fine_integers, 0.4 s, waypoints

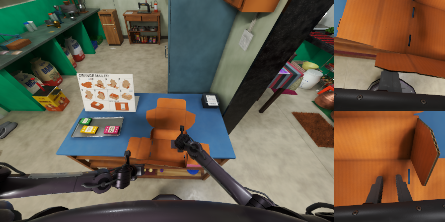R 465 -79 818, 32 -1 -95, -2 -100 0, 24. L 337 158 834, 47 -13 -87, -1 -99 14, 0. Base. Head 0 50. Camera 126 1 1578, 64 0 -77, 0 -100 0
46545,-7900,81762,30949,-237,5161,2417,33682,15836,83447,29109,382,7230,0,0,0,0,-15,8720

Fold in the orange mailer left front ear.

46243,-7682,81135,30985,-111,4967,2500,37817,13780,83221,29098,423,7145,50,-6,8,2,-11,8718
